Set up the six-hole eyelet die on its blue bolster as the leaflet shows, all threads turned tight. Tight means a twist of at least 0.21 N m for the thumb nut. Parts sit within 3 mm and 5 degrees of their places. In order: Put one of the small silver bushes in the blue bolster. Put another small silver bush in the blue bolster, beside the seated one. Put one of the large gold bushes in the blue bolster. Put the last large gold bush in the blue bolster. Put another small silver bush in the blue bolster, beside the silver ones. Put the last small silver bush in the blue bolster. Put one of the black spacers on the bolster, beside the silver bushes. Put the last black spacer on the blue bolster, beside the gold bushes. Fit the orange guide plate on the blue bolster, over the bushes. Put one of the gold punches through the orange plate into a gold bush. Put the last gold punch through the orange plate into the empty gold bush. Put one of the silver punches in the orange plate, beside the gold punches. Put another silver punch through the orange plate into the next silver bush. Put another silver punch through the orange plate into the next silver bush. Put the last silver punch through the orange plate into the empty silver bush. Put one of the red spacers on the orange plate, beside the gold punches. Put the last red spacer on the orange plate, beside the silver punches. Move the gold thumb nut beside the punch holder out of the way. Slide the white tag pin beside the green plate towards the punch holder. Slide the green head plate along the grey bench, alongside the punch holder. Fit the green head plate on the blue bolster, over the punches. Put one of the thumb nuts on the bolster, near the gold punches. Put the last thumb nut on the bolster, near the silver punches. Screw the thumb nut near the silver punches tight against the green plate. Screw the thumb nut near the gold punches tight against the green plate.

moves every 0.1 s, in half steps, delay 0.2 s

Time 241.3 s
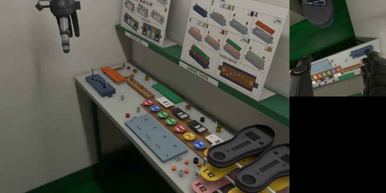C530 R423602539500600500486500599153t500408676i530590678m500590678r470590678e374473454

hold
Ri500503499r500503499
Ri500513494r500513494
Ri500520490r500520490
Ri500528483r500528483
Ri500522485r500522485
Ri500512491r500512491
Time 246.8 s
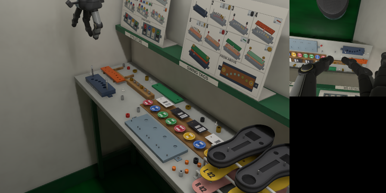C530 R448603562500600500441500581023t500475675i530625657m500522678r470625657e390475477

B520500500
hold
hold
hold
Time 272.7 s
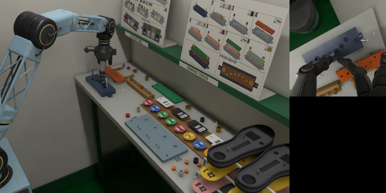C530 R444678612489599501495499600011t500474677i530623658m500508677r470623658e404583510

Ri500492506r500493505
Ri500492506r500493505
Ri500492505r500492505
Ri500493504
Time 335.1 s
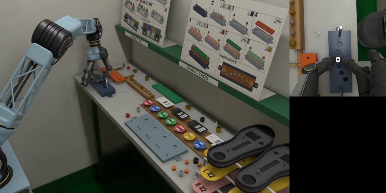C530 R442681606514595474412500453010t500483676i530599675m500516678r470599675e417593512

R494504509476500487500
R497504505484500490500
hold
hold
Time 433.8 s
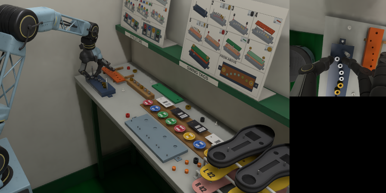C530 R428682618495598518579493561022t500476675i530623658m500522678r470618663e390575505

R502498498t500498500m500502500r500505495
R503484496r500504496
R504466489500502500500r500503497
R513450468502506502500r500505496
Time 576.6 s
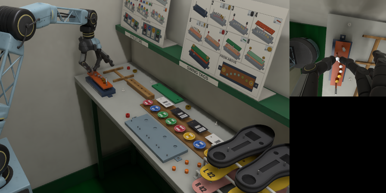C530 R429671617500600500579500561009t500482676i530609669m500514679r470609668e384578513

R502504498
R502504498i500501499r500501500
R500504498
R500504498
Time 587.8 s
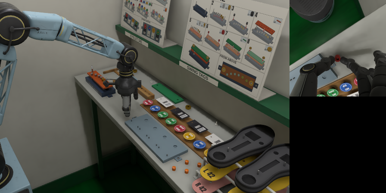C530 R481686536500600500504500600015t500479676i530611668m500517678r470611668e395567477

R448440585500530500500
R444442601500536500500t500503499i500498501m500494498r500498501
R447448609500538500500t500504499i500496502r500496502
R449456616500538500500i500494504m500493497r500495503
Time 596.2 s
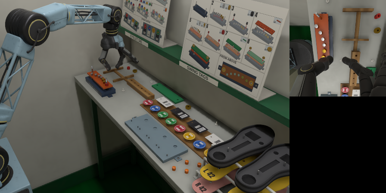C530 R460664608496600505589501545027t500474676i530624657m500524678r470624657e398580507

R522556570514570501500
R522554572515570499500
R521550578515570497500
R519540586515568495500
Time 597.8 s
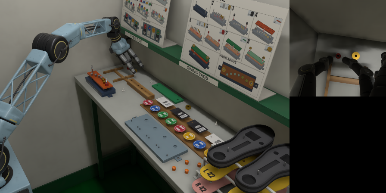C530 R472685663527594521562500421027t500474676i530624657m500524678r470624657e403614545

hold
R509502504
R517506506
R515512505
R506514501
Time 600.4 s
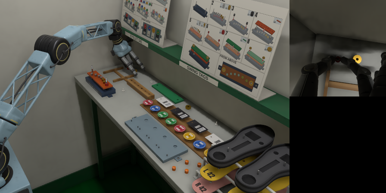C530 R475689664526594522562501421014t500481676i530624657m500518678r470624657e404616546

R500500500i500492506r500492506
Ri500492506r500492506
Rt500505499i500492505m500493498r500492505
Rt500505498i500492505m500491497r500492505
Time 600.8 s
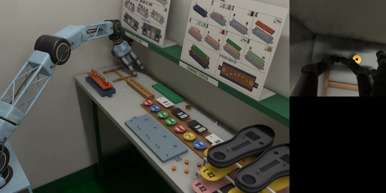C530 R475689664527594522562501421013t500481676i530616664m500517678r470616664e404616546

Rt500506498i500492505r500492505
Ri500492505r500492505
Ri500492505
R498498502i500491504r500492505
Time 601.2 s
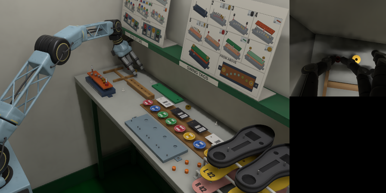C530 R475689663527594521562500422013t500481676i530606671m500517678r470614665e404616546

R498494502
R497490504
R496484501i500498501r500492505
R492476498500500500500
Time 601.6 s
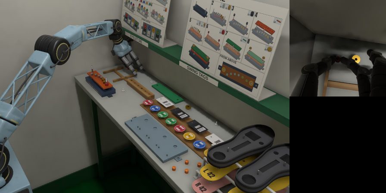C530 R475688663527594521562500422013t500481676i530596675m500517678r470612666e404616546

R478472487500496500500r500492505
R455476470500490500500t500505498i500501500m500492497r500492505
R435476452502482500500t500503499i500505498m500495499
R422476441500476500500t500504498i500508497m500494498r500499500
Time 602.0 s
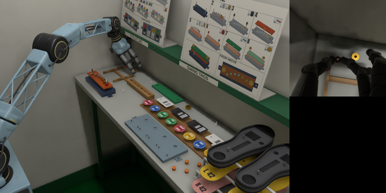C530 R472684662526594522564500423013t500481676i530594676m500517678r470604671e403614545

R420472434500470500500i500507497m500493498r500502499
R419460428500466502500t500505498i500503498m500492497r500502499
R422444422500462502500t500506498i500499500m500490497r500498501
R427432419498460502500i500497501r500495502
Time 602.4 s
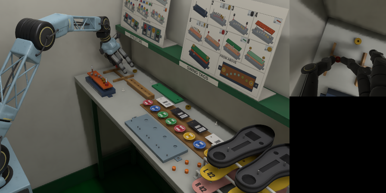C530 R456679651523594527577500436013t500481676i530602673m500518678r470602673e395594531

R427428421498458502500i500495502r500494503e484434401
R429426420498460502500i500495503
R431434420498464502500
R432466435497470504500
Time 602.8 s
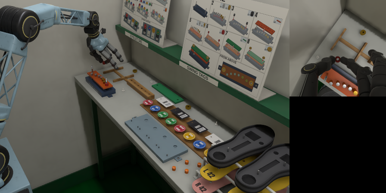C530 R440666635515593532592499460013t500481676i530598674m500517678r470597675e389578510

R443502449497478504500
R465526470497488504500i500499500r500498501
R481528486498494502500
R495520497t500505498m500492497r500500499
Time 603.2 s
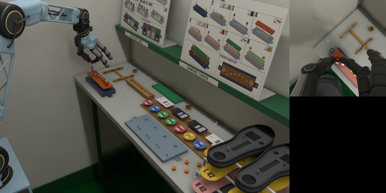C530 R429661623509594534597499477013t500481676i530596676m500517678r470596676e383569494

Rt500503499i500504498m500495498r500504498
Ri500508496m500496498r500509496
Ri500511494r500511495
Ri500510495m500495498r500509495
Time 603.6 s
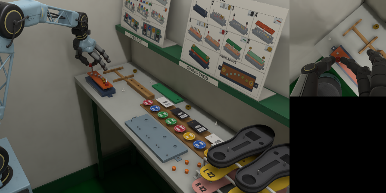C530 R426664621507594533598500479013t500481676i530597675m500517678r470597675e383568493

Ri500507496r500506496
hold
Ri500502498r500503498
hold
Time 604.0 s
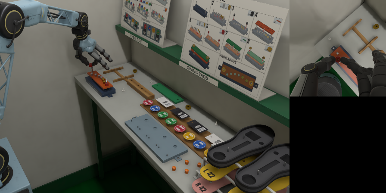C530 R426664621507594533598500479014t500481676i530608669m500518678r470607670e383568493

hold
R502500511
R501502523
R503502525
R502502519
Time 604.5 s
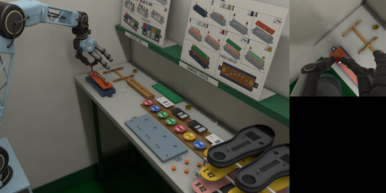C530 R426664622507594533598500479014t500481676i530610668m500518678r470609668e383569494

hold
R500504502
hold
R500504498
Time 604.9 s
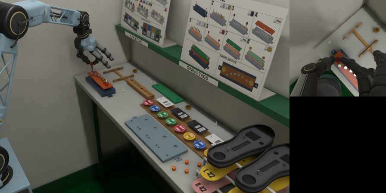C530 R427665626507594533598500479014t500481676i530610668m500518678r470609668e385570497

R500504498
R500506498
R500504500
R500504500
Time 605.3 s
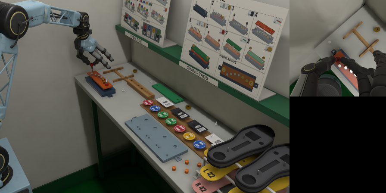C530 R426666626507594533598500479014t500481676i530610668m500518678r470609668e385570497

R500502500
hold
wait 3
R500510500
R500522500
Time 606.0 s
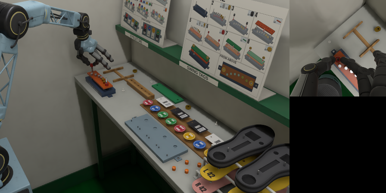C530 R426667626507594533598500479014t500481676i530610668m500518678r470609668e385570497

R500536500
R500540500
R500536500
R500526500
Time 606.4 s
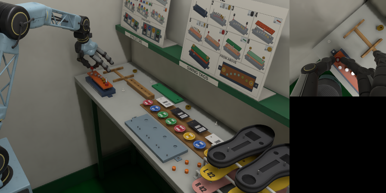C530 R426672626507594533598500479014t500481676i530610668m500518678r470609668e385571498

hold
R500504498
hold
hold
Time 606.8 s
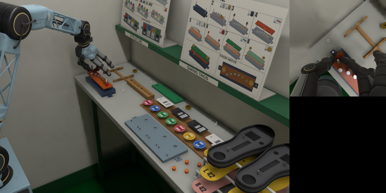C530 R426676626507594533598500479014t500481676i530610668m500518678r470609668e386572500

hold
Rt500501499m500497499
Rt500501500m500499500
Rt500499500m500501500
hold
Rt500499500m500501500
Rt500498500m500502500
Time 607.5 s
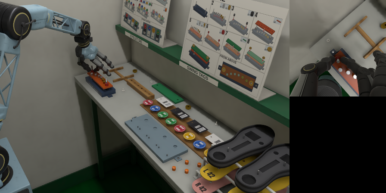C530 R427676626507594533598500479015t500480676i530610668m500518678r470609668e386572500

Rt500495500i500501499m500505500r500501499
Ri500508495m500504500r500508495
Ri500510493r500511492
Ri500511492r500511492
Ri500508494r500507494
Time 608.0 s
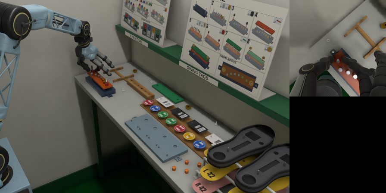C530 R427676626507594533598500479024t500476676i530614665m500523678r470614665e386572500

R500498500r500505496
Ri500502498
hold
R500498500i500501499
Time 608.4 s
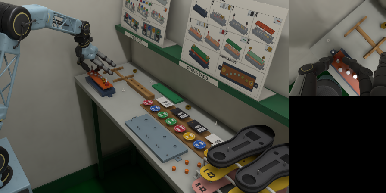C530 R427676626507594533598500479026t500475676i530624657m500523678r470624658e386572500

Ri500503497
Ri500503497
Ri500504496r500500499
Ri500503497
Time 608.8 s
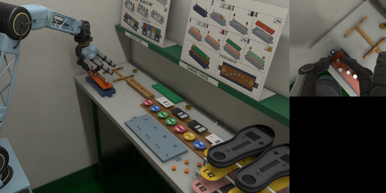C530 R427676626507594533598500479026t500475676i530621660m500523678r470624657e386572500

Ri500503497r500501499e509502496
Rr500503497
Rr500503497e518502493
Ri500503497r500505496
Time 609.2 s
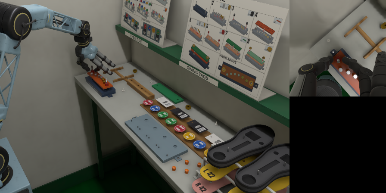C530 R426676626507594533598500479026t500475676i530620661m500523678r470621660e387572499

R500496498t500498500m500501500r500503497e516502493
R498482500t500495500i500503497m500505500e502498492
R500462500i500507494r500504496e492494490
R500436498
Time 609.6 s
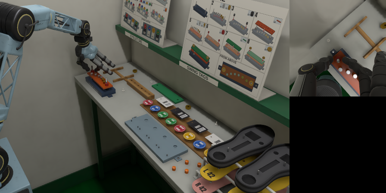C530 R426675626507594533598500479027t500474676i530618663m500524678r470621660e389572498

R511424496m500501500r500505496
R539434498r500505496
R568462508
R588512527505502497500r500501499
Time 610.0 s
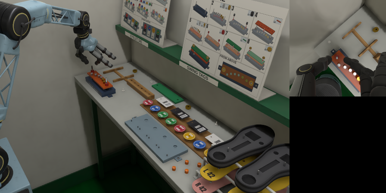C530 R428662625507594534598500479035t500470676i530624657m500528678r470623659e387570496

R595550542512504492500r500501499
R593572552519512490500
R591572552523522486500
R578564545525534487500
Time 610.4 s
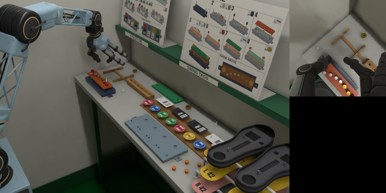C530 R445666631511592537597498478035t500470676i530625657m500528678r470624658e394575500

R569558541526542485500
R563550540523546486500
R563540540519544488500e463526568
R564532538517544489500e471534570
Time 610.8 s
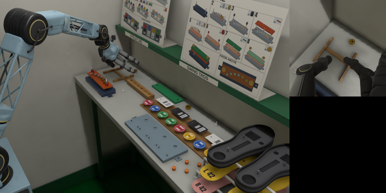C530 R462678640528584546589495454035t500470676i530625657m500528678r470623658e396580509

R566524536509536498500e501544564
R564516536498528508500e533556556
R559508529493518515500
R541504521493510513500
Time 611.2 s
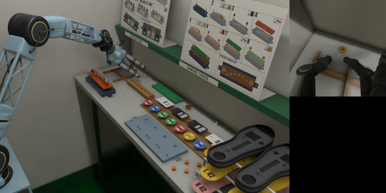C530 R476684648543580542573497432035t500470676i530625657m500528678r470623658e393587522

R520500510496504507500
hold
hold
R500498500
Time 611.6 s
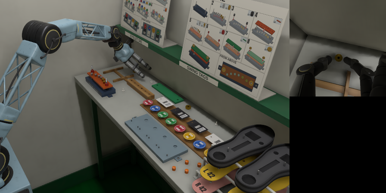C530 R483685651539585536568500427035t500470676i530625657m500528678r470623658e402596529

hold
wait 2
R508502502
R516506503
R514512503
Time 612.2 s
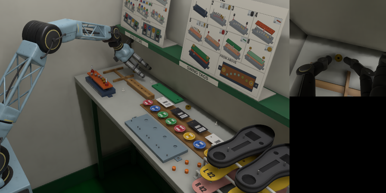C530 R483685651539585536568500427035t500470676i530625657m500528678r470623658e402596529

R504516501
R498516500
R500516500
R500510500
